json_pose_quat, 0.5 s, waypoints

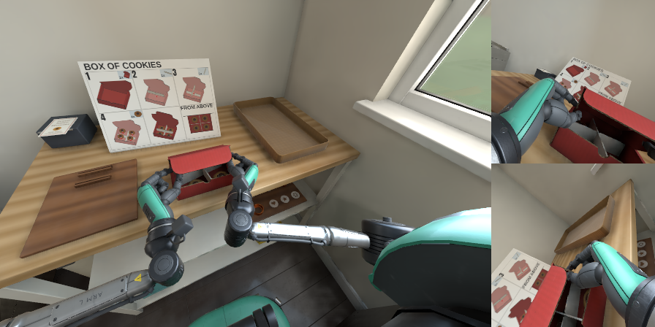R 495 -130 91, 96 26 -7, 25 -96 -7, 0, tips 15 39 125, 21 51 126, 7 45 62, -10 43 56, -22 42 51. L 479 39 88, 85 -48 -22, -52 -73 -44, 4, tips 17 -32 125, 16 -59 127, 7 -45 63, -10 -43 56, -22 -41 51. Base. Camera 144 -30 431, 65 -27 -70, -34 -94 5
{"right": {"position": [0.495, -0.130, 0.091], "rotation": [0.113, -0.728, -0.069, -0.673], "gripper": 0.000, "thumb": [0.015, 0.039, 0.125], "index": [0.021, 0.051, 0.126], "middle": [0.007, 0.045, 0.062], "ring": [-0.010, 0.043, 0.056], "little": [-0.022, 0.042, 0.051]}, "left": {"position": [0.479, 0.039, 0.088], "rotation": [0.014, 0.689, -0.365, 0.626], "gripper": 0.004, "thumb": [0.017, -0.032, 0.125], "index": [0.016, -0.059, 0.127], "middle": [0.007, -0.045, 0.063], "ring": [-0.010, -0.043, 0.056], "little": [-0.022, -0.041, 0.051]}, "base": [0.000, 0.000, 0.000]}

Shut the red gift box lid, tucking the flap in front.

{"right": {"rotation": [0.116, -0.731, -0.055, -0.671], "thumb": [0.016, 0.054, 0.119], "index": [0.020, 0.036, 0.120], "ring": [-0.011, 0.043, 0.056]}, "left": {"position": [0.486, 0.073, 0.095], "rotation": [0.025, 0.698, -0.499, 0.513], "gripper": 0.031, "thumb": [0.015, -0.015, 0.125], "index": [0.015, -0.079, 0.125], "middle": [0.006, -0.044, 0.073], "ring": [-0.010, -0.039, 0.065], "little": [-0.021, -0.039, 0.057]}}
